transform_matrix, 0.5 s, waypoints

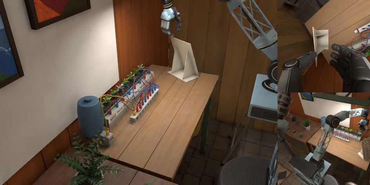R 756 -287 1183, -19 -20 -96, 54 80 -27, 45, tips 0 -35 176, 30 33 178, 0 33 178, -30 33 178. Base. Camera 168 1403 1750, 40 -76 -51, -90 -44 -3
matrix: -0.823 0.537 -0.185 0.756 0.567 0.799 -0.203 -0.287 0.039 -0.272 -0.961 1.183; gripper: 0.045; thumb: 0.000 -0.035 0.176; index: 0.030 0.033 0.178; middle: 0.000 0.033 0.178; ring: -0.030 0.033 0.178
base: 0.000 0.000 0.000

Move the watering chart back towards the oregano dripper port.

matrix: -0.872 0.463 -0.160 0.740 0.490 0.829 -0.271 -0.330 0.007 -0.314 -0.949 1.157; thumb: 0.000 -0.036 0.176
